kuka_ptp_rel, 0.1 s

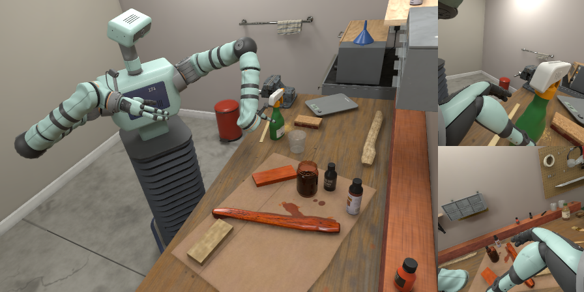R joints 79 61 -38 114 -114 62 -101, 470 -24 395, -9 88 -47, 100 7 -6, 81, tips 13 -10 103, 18 89 104, 3 90 105. L joints 111 60 -138 102 155 -129 -68, 346 441 127, -4 83 -56, 100 4 0, 81, tips 12 8 104, 18 -87 105, 3 -87 105. Torso joints 290. Camera 1293 -166 783, -77 29 -57, 45 88 -15

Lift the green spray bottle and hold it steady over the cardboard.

; hold
